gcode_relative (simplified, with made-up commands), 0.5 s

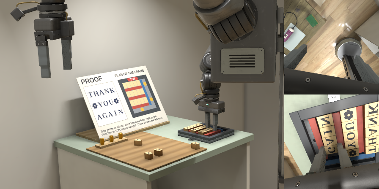R 215 -504 40, 0 0 -100, 85 -53 0, 27. L 461 469 456, 0 0 -100, 0 -100 0, 110. Camera -31 1496 621, 26 -94 -21, -97 -26 -4

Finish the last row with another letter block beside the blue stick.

T1 G91 G1 X0.7 Y0.0 Z5.9 A0.0 B0.1 C-0.2 S42.2
